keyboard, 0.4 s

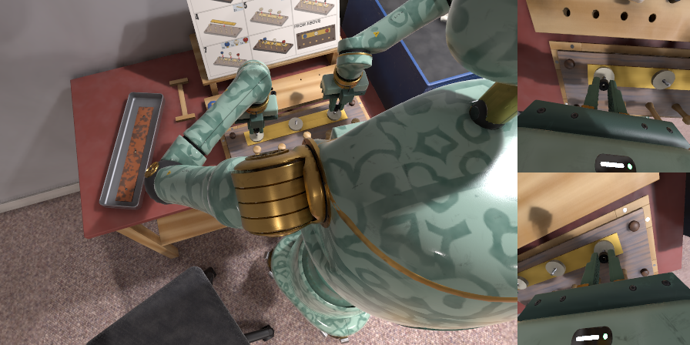R 203 798 537, -1 100 0, 99 0 12, 17. L -29 798 466, -1 100 0, 99 1 12, 16. Base. Camera 865, -2 92 38, 100 3 0

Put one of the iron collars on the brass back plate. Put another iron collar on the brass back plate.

R> f6 w1 x16 L> a1 f6 x16
